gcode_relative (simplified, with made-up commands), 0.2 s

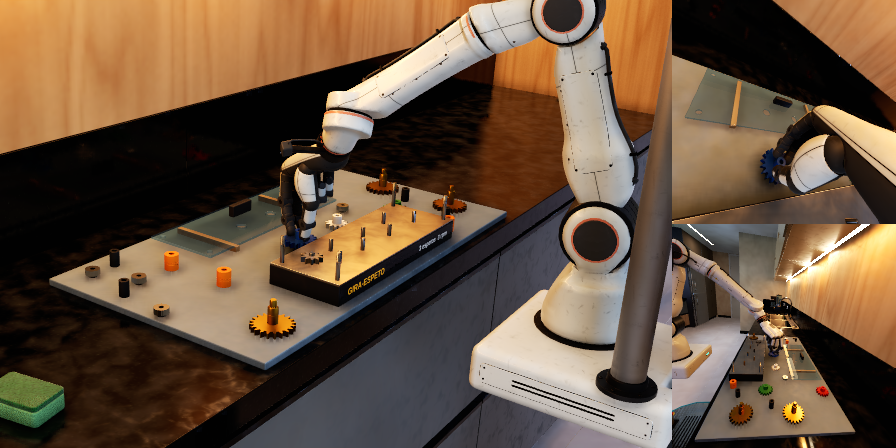R 627 34 57, 0 0 -100, 87 -50 0, 10, tips 21 50 176, 34 82 178, 9 82 178, -14 58 83, -30 58 75. Base. Camera -362 1471 736, 50 -79 -36, -83 -55 5

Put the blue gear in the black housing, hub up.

G91 G1 X-8.3 Y4.8 Z32.1 A0.0 B0.0 C-0.8 S0.0
